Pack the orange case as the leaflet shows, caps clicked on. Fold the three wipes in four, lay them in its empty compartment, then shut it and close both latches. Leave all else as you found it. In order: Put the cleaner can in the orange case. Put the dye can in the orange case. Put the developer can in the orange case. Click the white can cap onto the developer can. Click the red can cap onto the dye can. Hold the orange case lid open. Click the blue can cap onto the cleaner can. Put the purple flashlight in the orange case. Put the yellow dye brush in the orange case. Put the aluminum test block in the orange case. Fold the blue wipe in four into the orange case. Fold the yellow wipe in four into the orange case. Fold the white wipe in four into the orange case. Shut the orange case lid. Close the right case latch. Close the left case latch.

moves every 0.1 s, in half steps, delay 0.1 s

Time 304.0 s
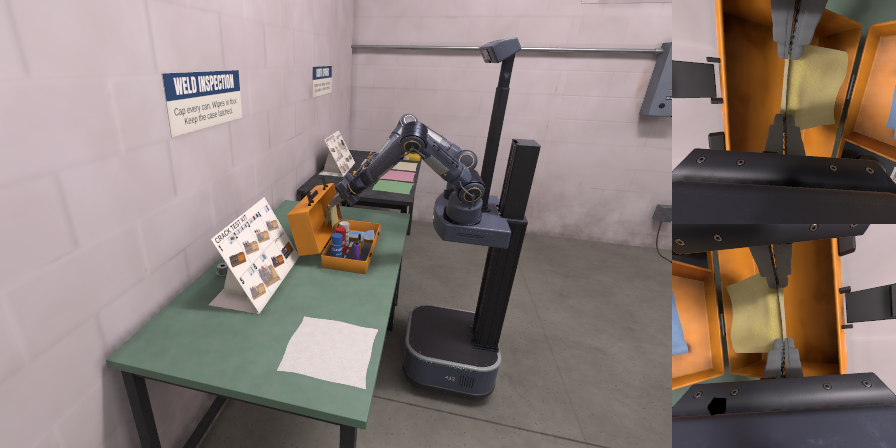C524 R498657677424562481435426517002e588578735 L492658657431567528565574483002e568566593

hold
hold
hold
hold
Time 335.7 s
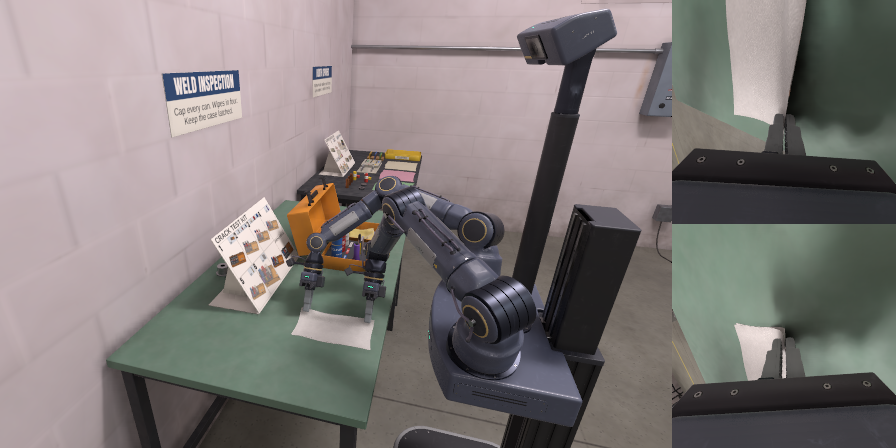C524 R475699512487587452521550584012e546608561 L525699499487586452522550584009e542590476

R506476513 L506476513
R507464515 L507466515
R506460513 L506460513
R504472508 L504472508
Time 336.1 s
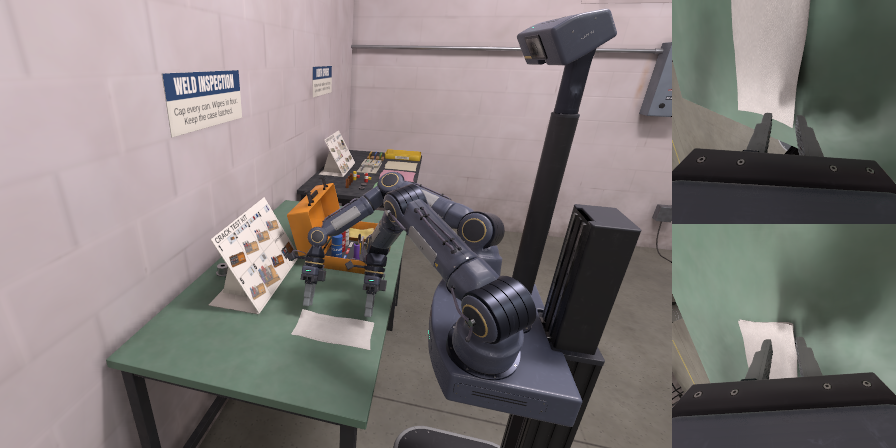C524 R475694514487586451521550584030e548604563 L526694501487586451522550584030e543587475

hold
hold
hold
R505494498502488505500 L494494487503514497500
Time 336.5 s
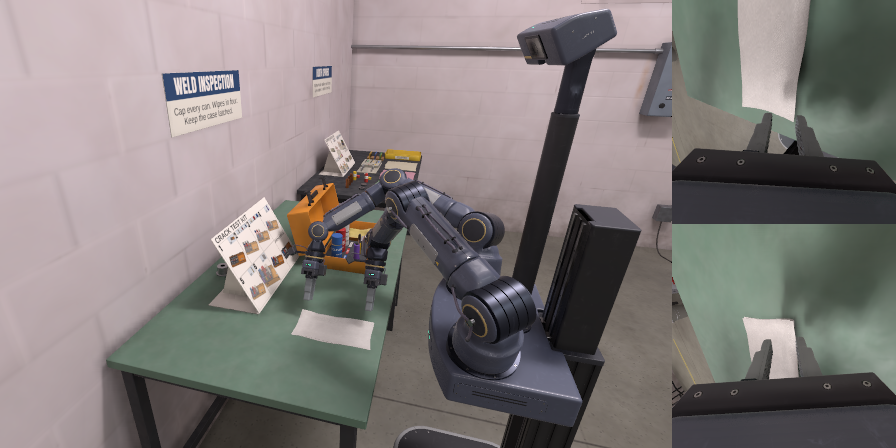C524 R476691516487586451521550584030e549602563 L526691503487587451522550584030e544586475

R509490499505476510503e506506506 L487492478507528492503
R511488498506472513500 L483490475508532490500
R511488498508470513504 L483490475508532490504
R509488499506470513500 L483490475509530493500
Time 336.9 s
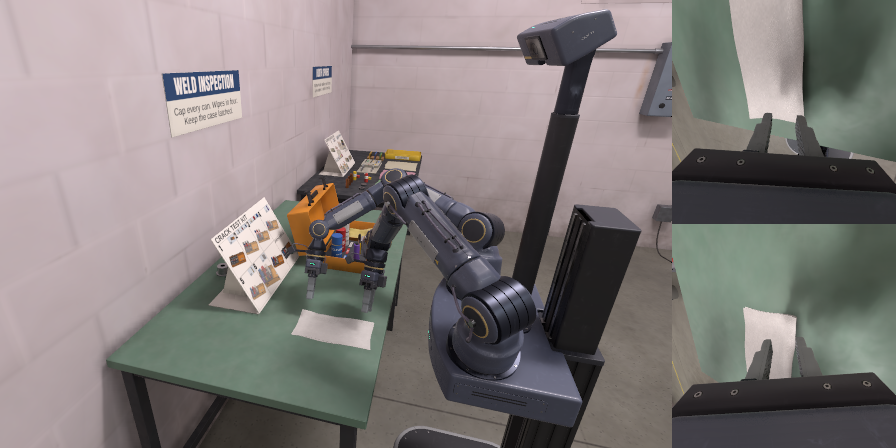C524 R477689516489587452503548588034e551602564 L523689499483589458540545580032e541580471

R509488499506470513500 L483490475509532493500
R511490500505472515500 L483490475508532490500
R511488500505472515500 L485488476508532490500
R511488500506470513500 L485488476508532490500
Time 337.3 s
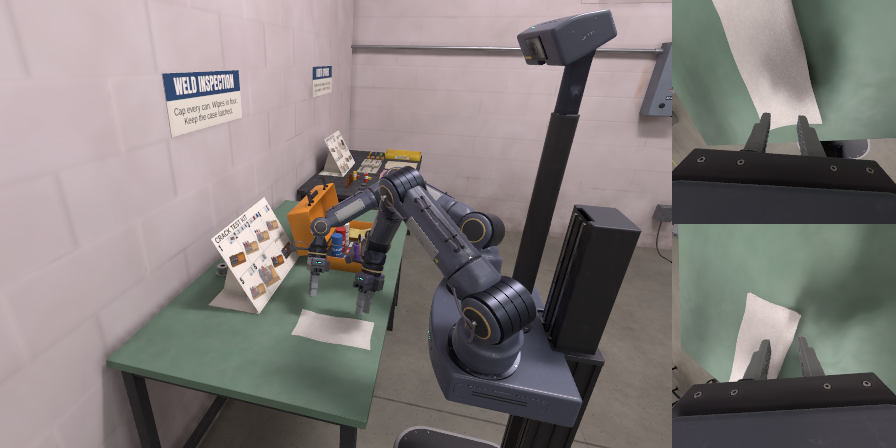C524 R479687516490588454478543587034e552601565 L520687494481593469561536570034e537573463

R510488497506470513503 L485490476508532490503
R511490498506470513500 L483492475509530493500
R511490498506472513505 L485492478509530493505e469484455
R511492498506472513500e506504506 L484492479508532490500
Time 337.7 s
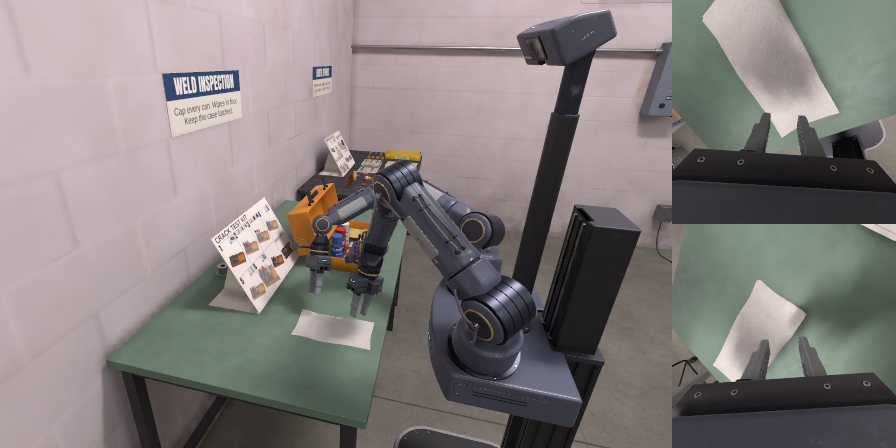C524 R481685516492589456455536582039e553600566 L516685489481596480579528555039e533567454

R513494494506470513500 L482494479508532490500
R515498493506472513500 L483500481507530492500
R518500491506472513500 L483502483507530492500
R519504490506472513500 L481504487507530492500
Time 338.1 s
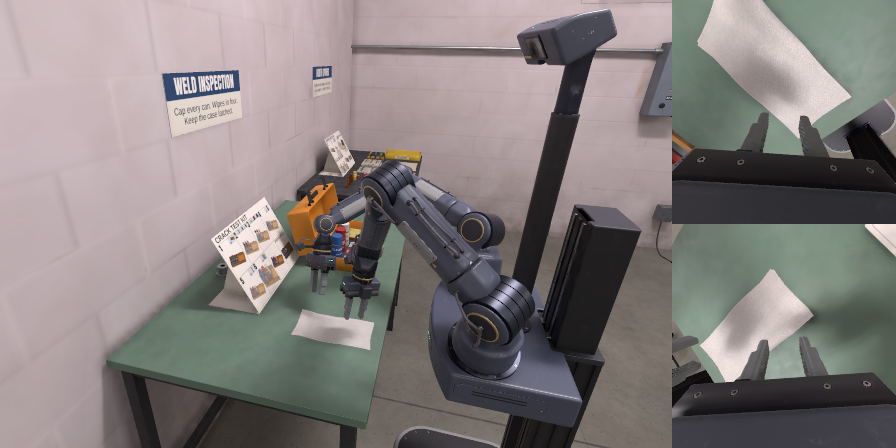C524 R484684515492590458437528572039e555600568 L513685485483598488590520538039e526565444

R519506488506472513503 L479506488508530490503
R520508486506472513500 L478508486508530490500
R520508486506474513504 L479508486509530493504
R522508487504474512500 L481508489509530493500
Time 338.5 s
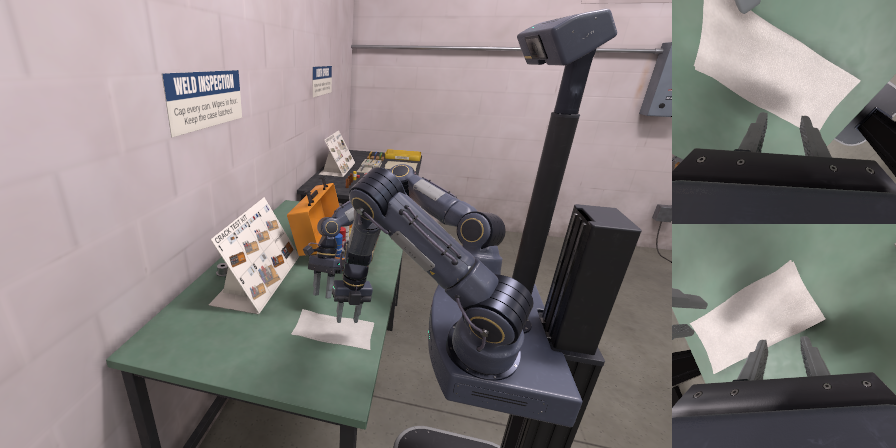C524 R488686513492591460419517556043e556599569 L507687482489599498598511514043e519567435

R522508487504472512500 L481508489507530492500
R520508486506472513500e504510506 L479510488507528492500
R521510484506472513500 L480510491510530491500
R523510483506472513503 L481510493510530491503
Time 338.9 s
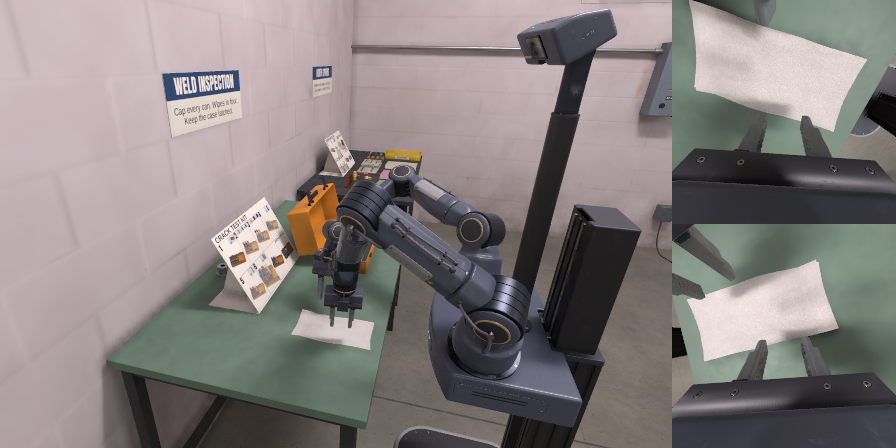C524 R492688510491592462408507538043e558600570 L502689480496600506600504493043e512572426

R523512483507474511500 L482512498507528492500
R522516480504484506500 L484516503504518495500
R521518478 L483520507
R523520476 L483522513
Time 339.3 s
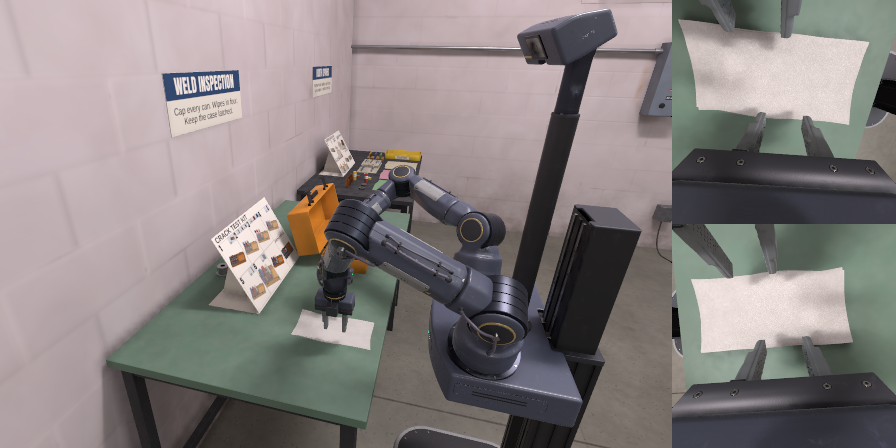C524 R497691506491593464403500524046e558600570 L498692480503599510597500476046e506579418

R523520478 L485520514
R514520484 L492518510
R505516493 L499516502
R501514496 L501514498
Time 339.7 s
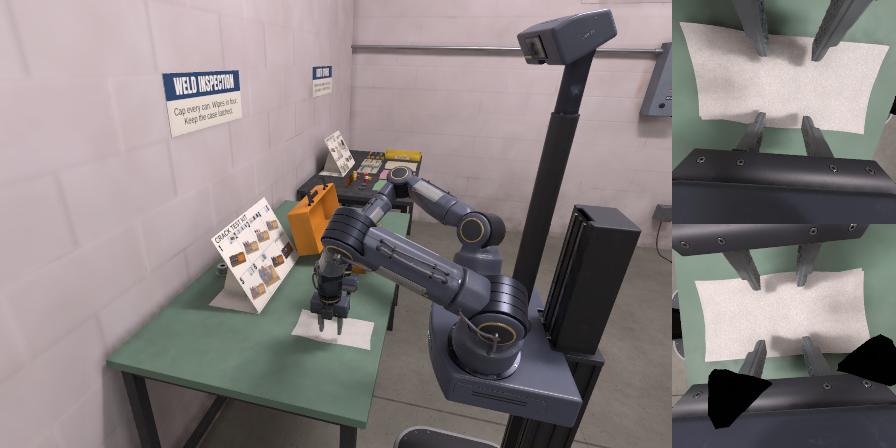C524 R500696503491593464403500524046e556601569 L495696483503599510597500476046e504584421

R503514499 L501514498
R502516501 L501516498
R500516500 L503516499
R501516498 L503516499
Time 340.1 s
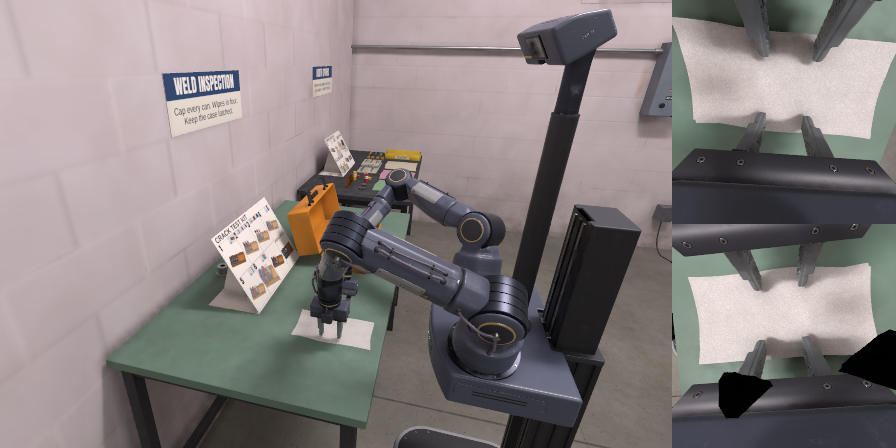C524 R500700503491593464403500524046e555603569 L495700483503599510597500476046e504586422

R501512498 L503512499
R503506499499500502497 L501506498
R503500499499500502496 L501502498500500500497
R503500499500500500509
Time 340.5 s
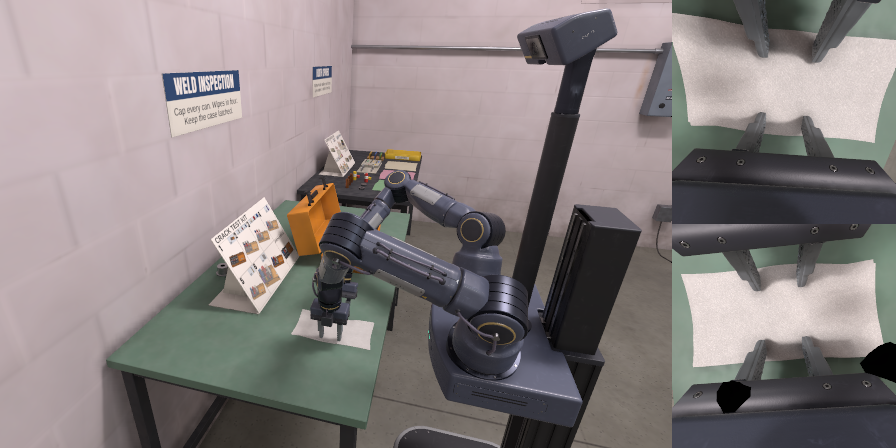C524 R500702503491593463403500524044e555605569 L495702483502599510597500476046e503587423

hold
L501502498500500500496
hold
L503502499500500500503
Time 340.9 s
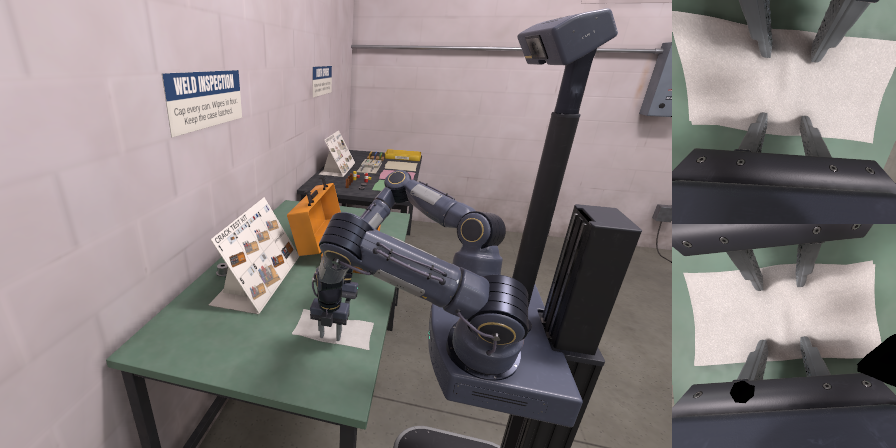C524 R500702503491593463403500524045e555605569 L495702483503599510597500476042e503588423

hold
hold
R501500498500500500493 L503502499500500500494
L503502499500500500493
hold
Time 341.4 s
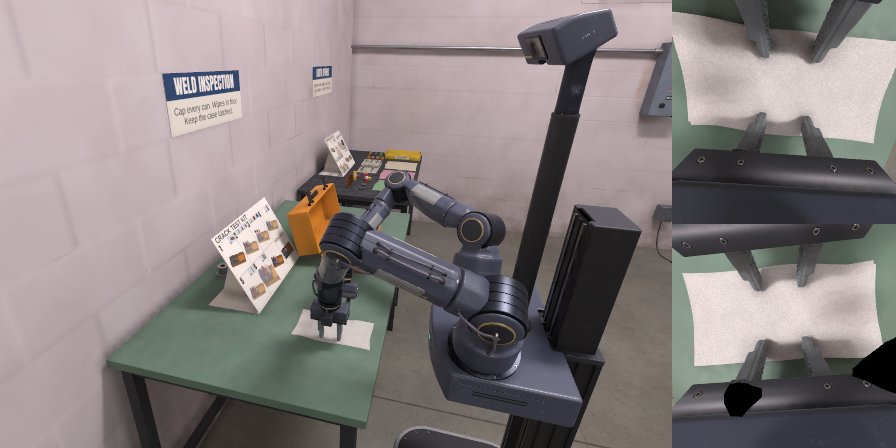C524 R500702503491593463403500524045e555605569 L495702483502599510597500476045e503588423

R503500499500500500504 L501502498502500501497
R503500499500500500504
L501502496500500500500
R501500498500500500495 L503502497500500500493
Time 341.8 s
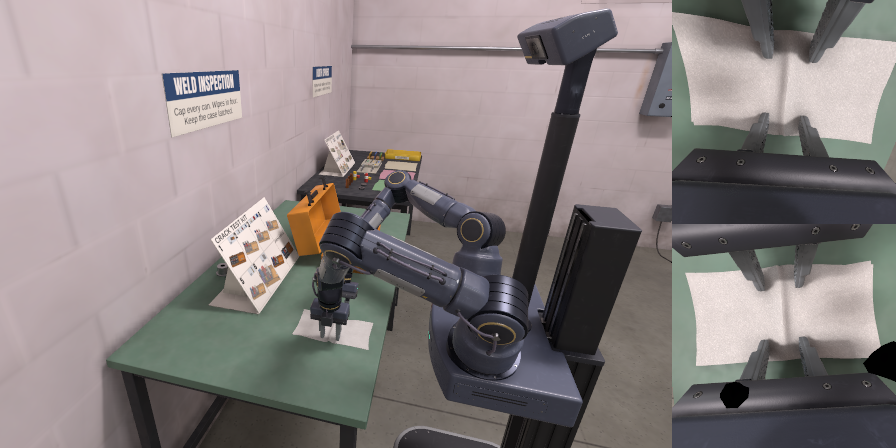C524 R500702503491593463403500524038e555605569 L495702483502599511597500476038e503587423

hold
hold
hold
R503500499500500500494 L501502498500500500494
